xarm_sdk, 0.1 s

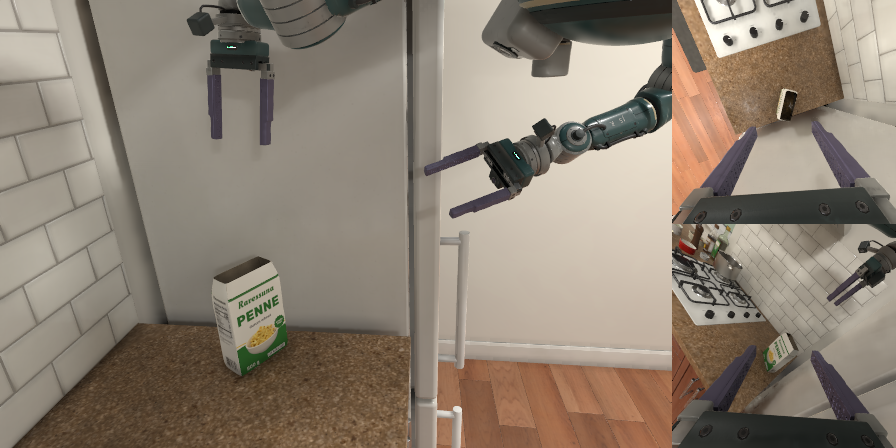R 191 120 326, 37 90 -23, 79 -17 59, 80. L 383 380 438, 2 14 -99, 84 53 10, 80. Camera -292 653 555, 78 -51 -37, -57 -82 -7
right.set_servo_cartesian([191.0, 120.3, 326.2, 111.2, -51.1, 141.2])
right.set_gripper_position(850)
left.set_servo_cartesian([383.4, 380.3, 438.1, 174.5, -6.1, 122.9])
left.set_gripper_position(850)

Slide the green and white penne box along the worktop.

right.set_servo_cartesian([197.3, 140.0, 325.3, 110.8, -64.9, 135.0])
left.set_servo_cartesian([392.7, 390.1, 449.1, 176.6, -7.4, 115.1])
